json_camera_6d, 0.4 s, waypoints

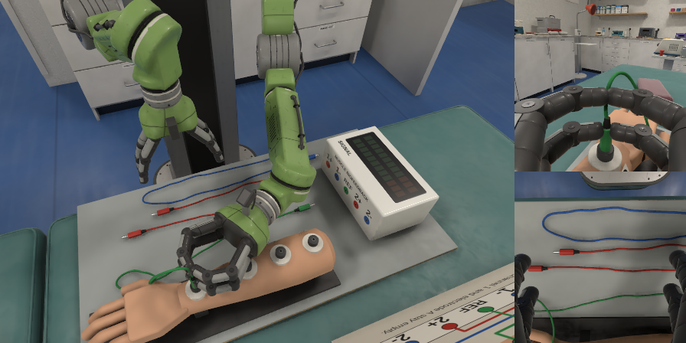R -150 -22 639, 0 65 76, 93 -28 24, 126, tips 18 -74 147, 18 74 147, -18 74 147, -18 -74 147. L -96 159 477, -63 58 -52, -78 -49 40, 0, tips 18 11 132, 18 0 130, -18 -4 131, -18 17 131. Base. Camera 612, 0 -65 -76
{"right": {"position": [-0.150, -0.022, 0.639], "rotation": [-0.368, -0.708, 0.602, 0.930, -0.280, 0.240], "gripper": 0.126, "thumb": [0.018, -0.074, 0.147], "index": [0.018, 0.074, 0.147], "middle": [-0.018, 0.074, 0.147], "ring": [-0.018, -0.074, 0.147]}, "left": {"position": [-0.096, 0.159, 0.477], "rotation": [0.020, -0.651, -0.759, -0.777, -0.488, 0.398], "gripper": 0.000, "thumb": [0.018, 0.011, 0.132], "index": [0.018, 0.000, 0.130], "middle": [-0.018, -0.004, 0.131], "ring": [-0.018, 0.017, 0.131]}, "base": [0.000, 0.000, 0.000]}

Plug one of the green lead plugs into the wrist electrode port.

{"right": {"position": [-0.150, -0.022, 0.639], "rotation": [-0.369, -0.708, 0.602, 0.930, -0.279, 0.241], "gripper": 0.126, "thumb": [0.018, -0.074, 0.147], "index": [0.018, 0.074, 0.147], "middle": [-0.018, 0.074, 0.147], "ring": [-0.018, -0.074, 0.147]}, "left": {"position": [-0.096, 0.158, 0.475], "rotation": [0.021, -0.654, -0.756, -0.778, -0.486, 0.399], "gripper": 0.000, "thumb": [0.018, 0.008, 0.126], "index": [0.018, -0.001, 0.125], "middle": [-0.018, -0.002, 0.125], "ring": [-0.018, 0.006, 0.125]}, "base": [0.000, 0.000, 0.000]}
